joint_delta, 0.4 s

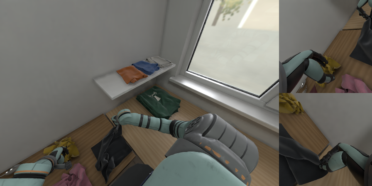R joints 17 31 -33 107 37 -82 58, 442 -164 918, 2 0 -100, 99 17 2, 0, tips 11 29 105, 16 42 105, 4 41 106. L joints 75 55 -102 125 47 -75 122, 398 130 988, 0 0 -100, -99 17 0, 36, tips 13 -15 105, 18 -64 105, 3 -64 105. Torso joints 391. Base. Head -40 40. Camera 65 -55 1532, 57 -49 -65, -64 -76 1

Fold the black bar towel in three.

R497505505501503501500500t504521492i500487494m500494497 Lt500500500 B500500500 E501500
